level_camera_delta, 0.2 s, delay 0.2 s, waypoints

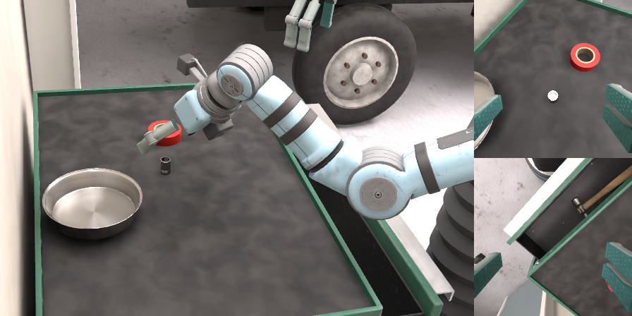R 178 472 1116, 0 100 0, -50 0 -87, 120. L -57 575 900, -44 78 45, 73 1 69, 120. Camera 1620, 5 56 83, 100 -8 0

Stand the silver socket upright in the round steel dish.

R500500500 L498510501500500500470
